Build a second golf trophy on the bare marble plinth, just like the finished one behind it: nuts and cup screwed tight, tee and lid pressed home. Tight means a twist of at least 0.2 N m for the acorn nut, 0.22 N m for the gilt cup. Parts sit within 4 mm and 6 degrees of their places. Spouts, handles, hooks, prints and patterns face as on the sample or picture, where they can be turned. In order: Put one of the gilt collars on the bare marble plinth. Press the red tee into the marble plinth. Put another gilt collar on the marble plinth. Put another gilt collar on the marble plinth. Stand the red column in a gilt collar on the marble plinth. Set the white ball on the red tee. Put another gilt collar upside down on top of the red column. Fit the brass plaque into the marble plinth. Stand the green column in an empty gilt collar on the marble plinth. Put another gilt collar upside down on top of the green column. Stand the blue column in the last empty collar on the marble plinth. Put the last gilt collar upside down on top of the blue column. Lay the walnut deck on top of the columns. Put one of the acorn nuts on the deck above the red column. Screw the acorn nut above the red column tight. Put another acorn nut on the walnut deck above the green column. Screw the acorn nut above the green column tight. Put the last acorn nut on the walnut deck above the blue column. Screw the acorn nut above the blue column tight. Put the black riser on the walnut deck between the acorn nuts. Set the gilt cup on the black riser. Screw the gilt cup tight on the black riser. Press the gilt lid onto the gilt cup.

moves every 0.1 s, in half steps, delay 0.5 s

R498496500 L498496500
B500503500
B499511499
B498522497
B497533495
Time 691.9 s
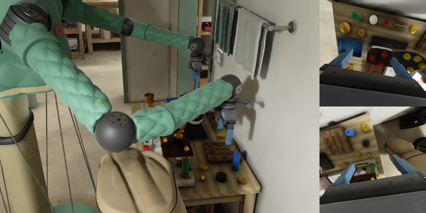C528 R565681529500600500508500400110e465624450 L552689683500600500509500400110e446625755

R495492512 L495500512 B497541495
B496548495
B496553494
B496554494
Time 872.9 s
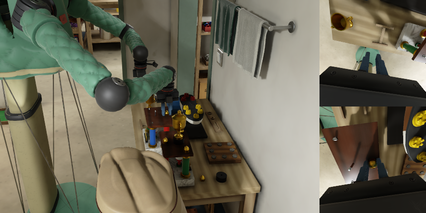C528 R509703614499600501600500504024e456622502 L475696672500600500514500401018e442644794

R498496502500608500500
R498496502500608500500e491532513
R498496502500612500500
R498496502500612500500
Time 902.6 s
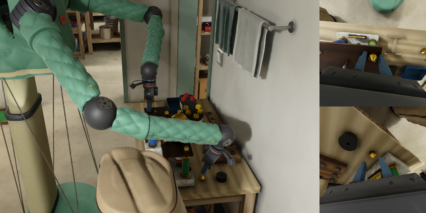C528 R550732538475595518441500419038e446637502 L487703629499600501491499600034e487608748

L498496502500388500500
L498498502500390500500
L498498500500388498500e476552497
L498498502500392498500
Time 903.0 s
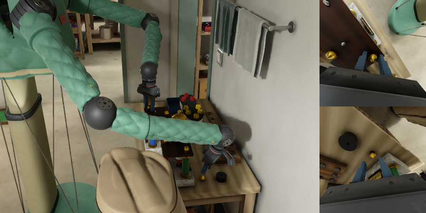C528 R550732537475595518441500419038e446637502 L487703629499600500420499560034e482619752

L496498502500390500500
L496498502500392500500
L498498502500412500500e477542489
L498498502500438500466
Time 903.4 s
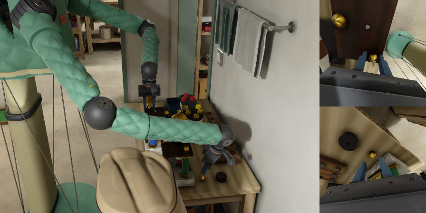C528 R550732537475595518441500419038e446637502 L487703629499600499402499482034e476630754

L498496500500468500500
L496498500500490500500
hold
hold
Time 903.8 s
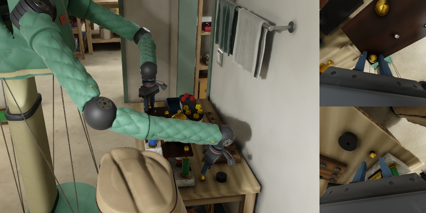C528 R550732537475595518441500419038e446637502 L487703629500600499446499416034e470642754

hold
L498496502500546498500
L498496502500592498500
L498496502500610500500e540440494
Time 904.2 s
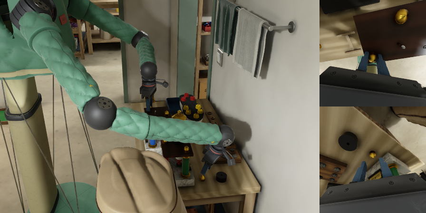C528 R550732537475595518441500419038e446637502 L487703629500600499473499404024e467646754

L498496502500612500500
L498496502500614500500
L498496502500610500500e531446488
L498496502500610500500
L498496502500610500500
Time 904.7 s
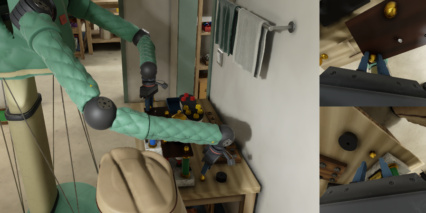C528 R550732537475595518441500419038e446637502 L487703629500600499436499423024e472638754

L500496502500610500500e529446484
L500496502500610500500
L500498502500612500500
L500498502500612500500
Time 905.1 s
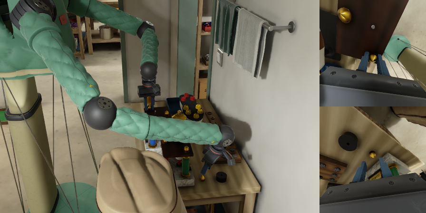C528 R550732538475595518441500419038e446637502 L487703629499600500400499497024e479626753

L500498502500610500500e523450481
L500498502500612500500
L500498502500610500500
L500498502500610500500
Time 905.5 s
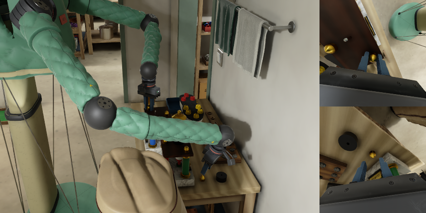C528 R550732538475595518441500419038e446637502 L486703629499600500430499571024e484615750

L500498502500610500500e517456477
L500498502500608500500
L500498502500586500500
L500498502500562500510
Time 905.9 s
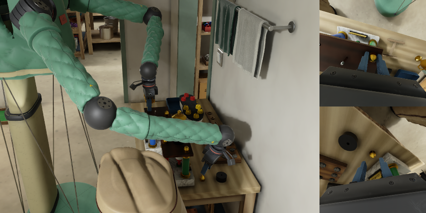C528 R550732538475595518441500419038e446637502 L486703629499600501505499600024e488605747

L500498502500534500500
hold
L498496502
L496496502498492500500
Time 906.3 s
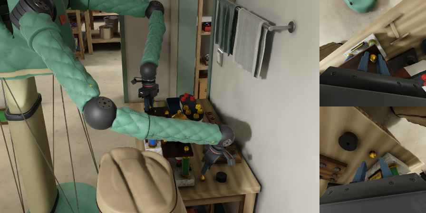C528 R550732537475595518441500419038e446637502 L486703629500600501569499572024e490597744

L496496502500454500500
L496498502500414500500e492534504
L496498502500394498500
L498498500500390498500
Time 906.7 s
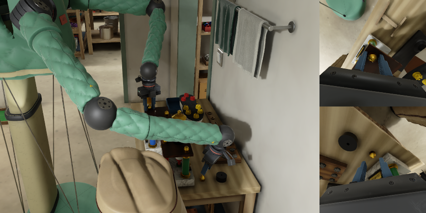C528 R551732537475595518441500419038e446637502 L487704629500600501587500549034e491594743

L498498502500392500500
L498498502500390500500
L496498500500392500500e484548507
L496498502500390500500
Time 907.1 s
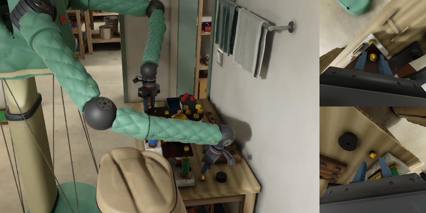C528 R550732537475595518441500419038e446637502 L487703629500600501558500582034e490600745

L498498502500390500500
L498500502500390500500e480550505
L498498500500390500500
L498496500500390498500
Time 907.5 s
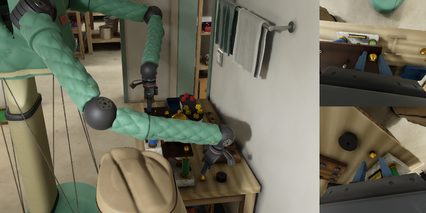C528 R550732538475595518441500419038e446637502 L487703629499600500480499598034e486610749

L496498502500390500500
L498498502500390500500e476552499
L498500502500390500500
L498498502500390500500
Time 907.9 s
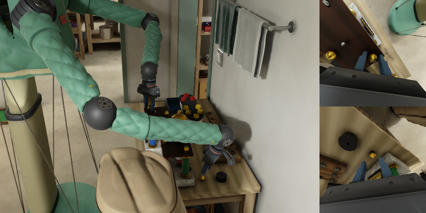C528 R550732537475595518441500419038e446637502 L487703629499600500420499560034e482618751

L498498502500388500500e472556494
L498498502500392500500
L496498502500414500500
L496498502500436500500
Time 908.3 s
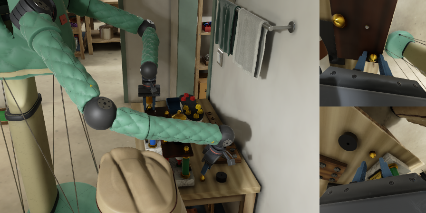C528 R550732538475595518441500419038e446637502 L487703629500600499404499473034e475632754

L498498500500466498500
hold
hold
L498496502500502500466
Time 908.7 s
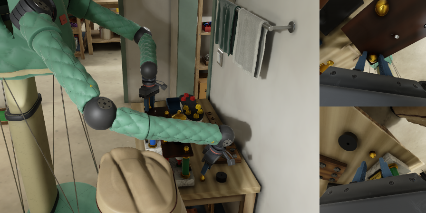C528 R550732537475595518441500419038e446637502 L487703629500600499446499416034e470641754

hold
L498496502500500500500
hold
hold
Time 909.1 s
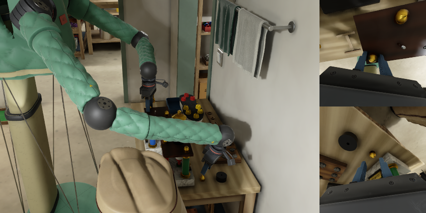C528 R550732537475595518441500419038e446637502 L487703629500600499473499404034e467646754

hold
hold
hold
L498498502500546500500e522470493
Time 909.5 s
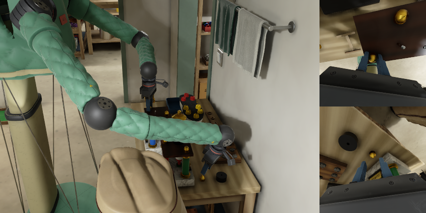C528 R550732537475595518441500419038e446637502 L487703629500600499473499404024e467646754

L498498502500592500500
L498498502500608500500
L498498502500612500500
L498496502500610500500e535442490
L498496502500610500500
L498496504500612500500
L498496504500612500500e529446486
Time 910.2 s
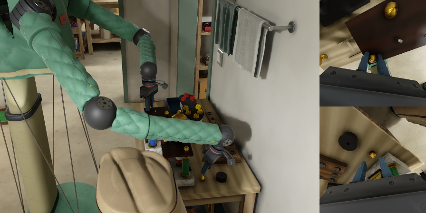C528 R550732538475595518441500419038e446637502 L487703629500600499435499424024e472638754

L500496504500610500500
L500496504500612500500
L500496504500610500500e525450480
L500496504500610500500
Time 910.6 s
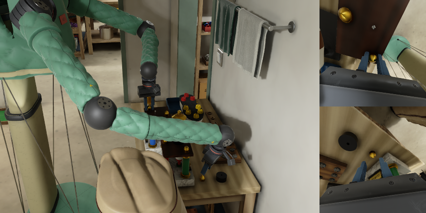C528 R550732538475595518441500419038e446637502 L487703628499600500401499485024e477629753

L500496502500610500500
L502496502500612500500e521454477
L502496502500610498500
L502496502500610498500
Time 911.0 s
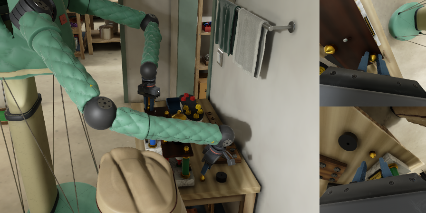C528 R550732537475595518441500419038e446637502 L486703628499600500430499571024e484615750

L502496502500610498500e517456477
L502496502498608498500
L502496502498586498500
L502496500498564500510
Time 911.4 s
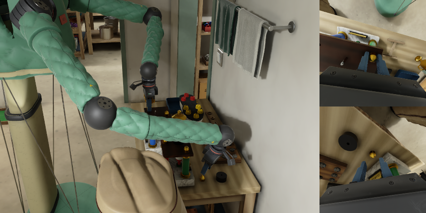C528 R550732538475595518441500419038e446637502 L486703629499600501505499600024e488605747

L500496500500534500500
R498496502
L500496500498502498500
L498496502498494498500
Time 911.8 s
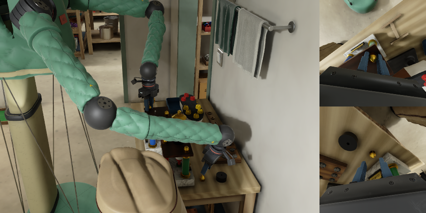C528 R550732537475595518441500419038e446637502 L486703629500600501575500566024e491596743

L496496502500454500500e496520502
L496498502500414500500
L496498502500394500500
L496500502500390500500e487548511
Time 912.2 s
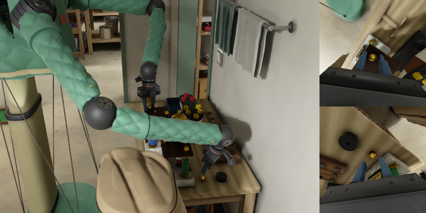C528 R551732537475595518441500419038e446637502 L487703629500600501587500549034e491594742

L498498502500388500500
L498498500500390498500
L498498500500390498500
L498498502500390500500e482550507
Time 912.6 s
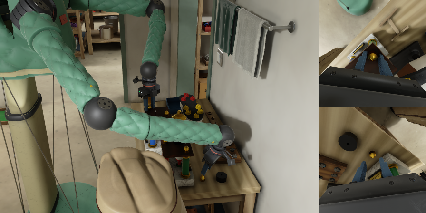C528 R550732537475595518441500419038e446637502 L487703629500600501559500581034e489600745

L498498504500390500500
L496498502500390500500
L496498500500390500500e480550503
L498498502500392500500
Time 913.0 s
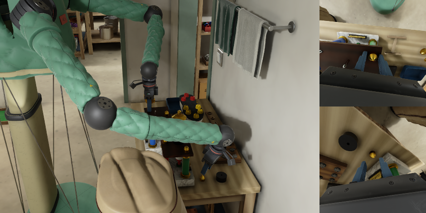C528 R550732538475595518441500419038e446637502 L487703629500600500490500600034e487607748

L498498502500388500500
L498500502500388500500
L498498502500388500500e476552497
L498498502500390500500
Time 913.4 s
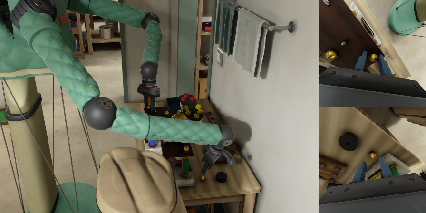C528 R550732538475595518441500419038e446637502 L487703629499600500415499552034e481620752

L496498500500392500500
L496498500502394498500
L498496502502412498500e477542491
L498496502500438500500
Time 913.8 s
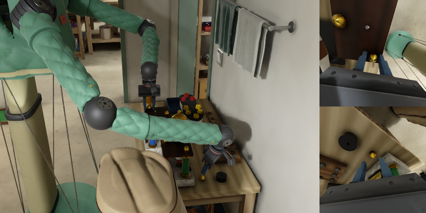C528 R550732538475595518441500419038e446637502 L487703629499600499402499482034e477629754

L498498502498466500500
hold
hold
L498496502500502500466
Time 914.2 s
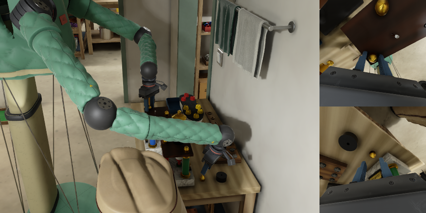C528 R550732537475595518441500419038e446637502 L487703629500600500446500416034e470641754

hold
hold
hold
L498498502
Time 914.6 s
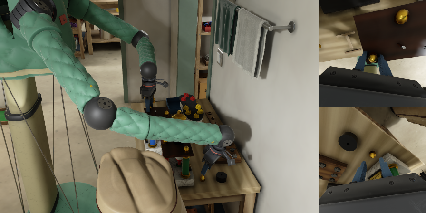C528 R550732538475595518441500419038e446637502 L487703629500600499473499404034e467645754

hold
hold
hold
L498498502500544500500
